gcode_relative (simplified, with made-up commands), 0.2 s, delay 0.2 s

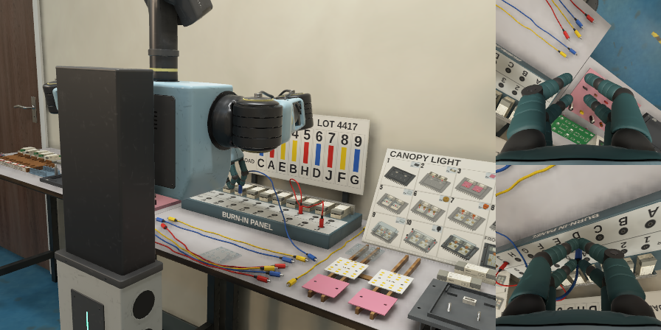R 463 103 136, 20 -11 -97, 34 94 -4, 0, tips 19 -5 130, 19 5 132, -19 7 131, -19 -9 132. L 363 351 234, -17 -12 -98, -57 82 0, 16, tips 19 16 131, 19 -16 131, -19 -16 131, -19 16 131. Base. Camera -658 -723 504, 80 56 -22, 58 -82 3

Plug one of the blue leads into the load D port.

T1 G91 G1 X9.3 Y-2.8 Z-10.7
T2 G91 G1 X0.0 Y0.0 Z0.0 A0.0 B0.0 C0.0 S16.0
